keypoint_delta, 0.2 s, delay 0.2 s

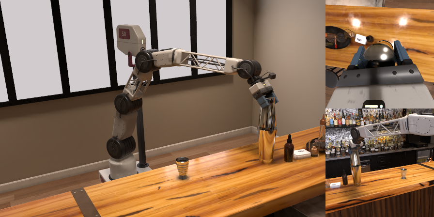R 477 421 1519, 40 79 -46, -76 0 -65, 67. Camera 719, -1 27 96, 100 5 0

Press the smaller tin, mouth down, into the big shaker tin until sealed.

R500499501493501493507501505
